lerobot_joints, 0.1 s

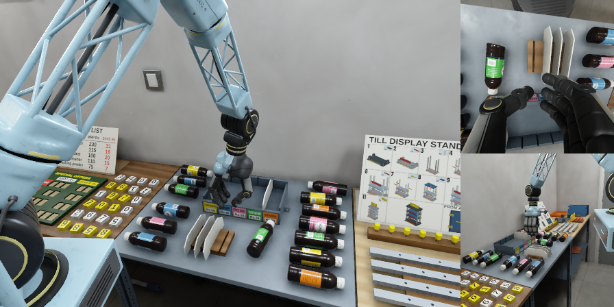R joints 48 38 16 115 -4 34 -108, 541 -297 140, -1 16 -99, 24 96 16, 13, tips 0 -19 175, 30 17 178, 0 18 178, -30 18 178. Torso joints 606. Base. Camera -228 -406 717, 88 11 -47, 9 -99 -6
{"j1.pos": 48.1, "j2.pos": 38.2, "j3.pos": 15.9, "j4.pos": 114.6, "j5.pos": -4.3, "j6.pos": 34.2, "j7.pos": -107.7, "grip.pos": 9, "thumb_x.pos": 0.0, "thumb_y.pos": -18.9, "thumb_z.pos": 175.5, "index_x.pos": 30.3, "index_y.pos": 17.5, "index_z.pos": 178.5, "middle_x.pos": 0.0, "middle_y.pos": 17.7, "middle_z.pos": 178.2, "ring_x.pos": -30.3, "ring_y.pos": 17.5, "ring_z.pos": 177.9, "t1.pos": 606.5, "forward.pos": 0.0, "left.pos": 0.0, "turn_left.pos": 0.0}

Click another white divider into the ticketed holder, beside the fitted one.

{"j1.pos": 48.4, "j2.pos": 36.4, "j3.pos": 16.2, "j4.pos": 123.8, "j5.pos": -4.4, "j6.pos": 24.7, "j7.pos": -107.4, "grip.pos": 9, "thumb_x.pos": 0.0, "thumb_y.pos": -18.7, "thumb_z.pos": 175.5, "index_x.pos": 30.3, "index_y.pos": 18.0, "index_z.pos": 178.5, "middle_x.pos": 0.0, "middle_y.pos": 18.2, "middle_z.pos": 177.9, "ring_x.pos": -30.3, "ring_y.pos": 18.0, "ring_z.pos": 177.8, "t1.pos": 606.3, "forward.pos": 0.0, "left.pos": 0.0, "turn_left.pos": 0.0}
